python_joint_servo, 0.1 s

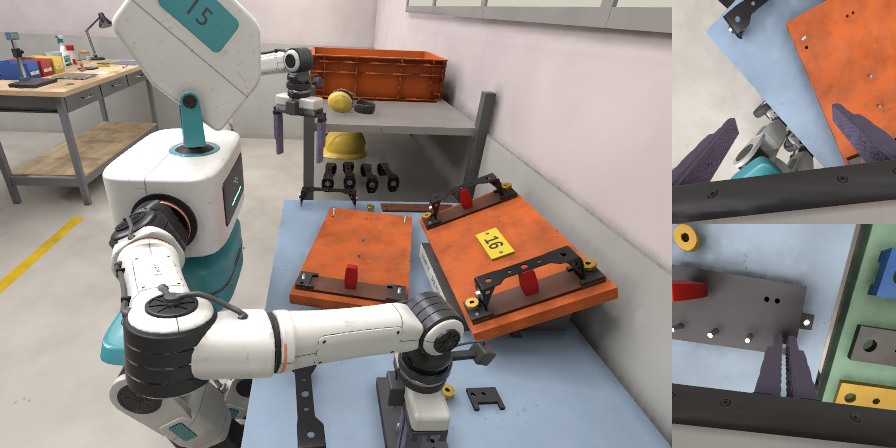R joints 116 65 -122 87 -79 82 17, 473 -442 897, 0 0 -100, 1 -100 0, 6. L joints 11 119 24 122 134 -101 100, 270 330 1109, 0 0 -100, 87 -50 0, 128. Torso joints 314. Base. Camera 328 -824 1497, 5 88 -47, 100 -3 4
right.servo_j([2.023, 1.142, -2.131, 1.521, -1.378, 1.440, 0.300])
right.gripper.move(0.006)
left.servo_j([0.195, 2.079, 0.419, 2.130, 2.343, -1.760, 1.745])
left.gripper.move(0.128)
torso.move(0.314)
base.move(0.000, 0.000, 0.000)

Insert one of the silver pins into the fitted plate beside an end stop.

right.servo_j([2.031, 1.142, -2.126, 1.520, -1.375, 1.453, 0.300])
right.gripper.move(0.000)
